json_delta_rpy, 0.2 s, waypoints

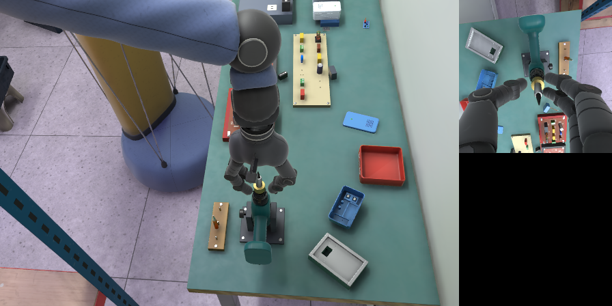R 856 -436 982, -1 0 -100, -94 -35 1, 30, tips 0 -27 177, 15 26 178, -15 25 178. Base. Camera 1123 -799 1712, -41 43 -80, 81 57 -10

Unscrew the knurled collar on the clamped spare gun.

{"arm": {"position": {"x": 0.5, "y": -1.9, "z": -0.4}, "rotation": {"roll": 0.1, "pitch": 0.0, "yaw": -24.5}, "thumb": {"thumb_x": 0.0, "thumb_y": 0.2, "thumb_z": 0.0}, "index": {"index_x": 0.0, "index_y": 0.4, "index_z": 0.1}, "middle": {"middle_x": 0.0, "middle_y": 0.4, "middle_z": 0.0}}}
